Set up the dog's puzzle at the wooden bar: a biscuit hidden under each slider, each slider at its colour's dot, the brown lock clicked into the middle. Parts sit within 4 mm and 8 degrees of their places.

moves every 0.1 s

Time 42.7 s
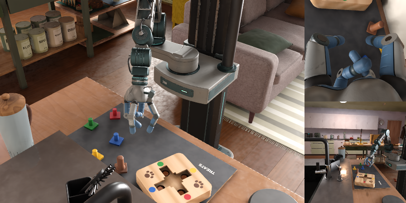C537 R486708493493586449404508527021t500452658i548500658m500493643r523500598e498605578

R475500549501504502500
R475501549501504502500
R475501549501504503500
R474502548501504503500
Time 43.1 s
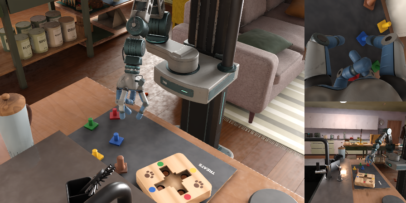C537 R476709514487586450405505532021t500452658i548500658m500493643r523500598e499600592

R474503548500503503500
R475505547500503503500
R477506544500503503500
R483508533501503502500
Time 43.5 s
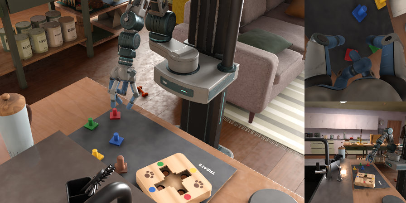C537 R466711533481585450407501536021t500452658i548500658m500493643r523500598e499598602

R488509523501502501500
R494507511
hold
R500500500
hold
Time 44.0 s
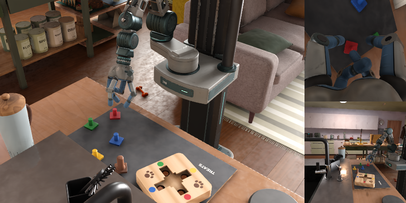C537 R463713537480585451407500537021t500452657i548500658m500493643r523500598e498598604

hold
Rt500517500m500515510
Rm500512507
Rt500515500m500512506
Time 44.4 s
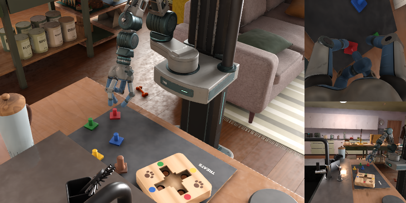C537 R463713537480585451407500537017t500467658i548500658m500503650r523500598e498598604

Rm500511504
Rm500511504
Rm500512504
Rm500512504
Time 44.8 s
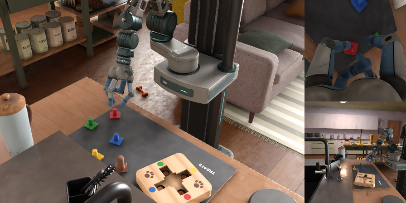C537 R463713537480585451407500537025t500471658i548500658m500516654r523500598e498598604

Rm500512503
Rm500511503
Rm500507501
hold
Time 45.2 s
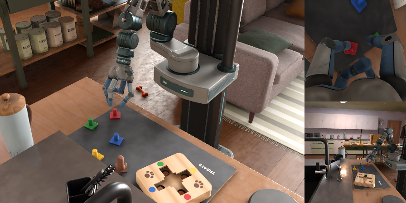C537 R463713537480585451407500537037t500471658i548500658m500527657r523500598e498598604

hold
R497509497
R495517495e489510485
R495519495e490512485
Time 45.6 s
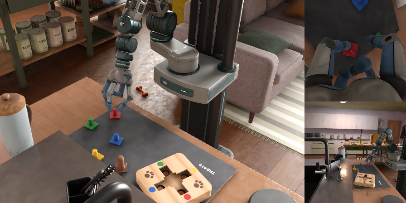C537 R462717536480585451407500537038t500471658i548500658m500528657r523500598e496600601

R497516497
R499509499
hold
R500500500
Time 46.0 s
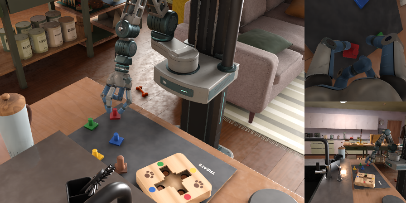C537 R461721535480585451407500537038t500471658i548500658m500528657r523500598e494603597

hold
hold
Rt500511500m500493501
hold
